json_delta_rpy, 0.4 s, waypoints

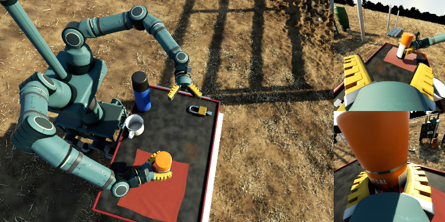R 704 -350 121, 75 65 -15, 66 -76 0, 61. L 720 -80 213, 31 -94 -15, -95 -31 0, 87. Camera 738 -527 936, -10 46 -88, 97 25 2

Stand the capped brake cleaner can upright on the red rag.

{"right": {"position": {"x": -17.5, "y": -64.4, "z": -28.5}, "rotation": {"roll": -0.2, "pitch": 0.0, "yaw": -12.1}, "grip": 0.59}, "left": {"position": {"x": -0.1, "y": -0.1, "z": -0.1}}}
